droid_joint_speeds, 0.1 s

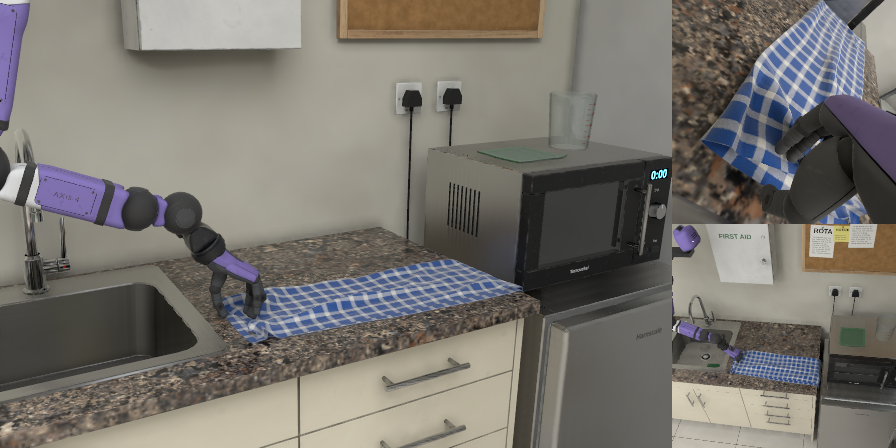R joints 5 -22 100 -1 -45 -1, 310 -10 917, -7 0 -100, 100 -6 -7, 34, tips 15 23 122, 21 72 123, 4 73 123, -12 73 120, -28 74 107. Torso joints 551. Base. Camera -139 -1164 1451, 48 83 -28, 86 -50 1

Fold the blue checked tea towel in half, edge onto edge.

[0.30, -0.15, 0.09, -0.22, 0.05, -0.10, 0.63, 0.000, 0.000, 0.000, 0.000, 0.000, 0.000, 0.000, 0.000, 0.000, 0.000, 0.000, 0.000, 0.000, 0.000, 0.000, 0.000, 0.000, 0.000, 0.00]
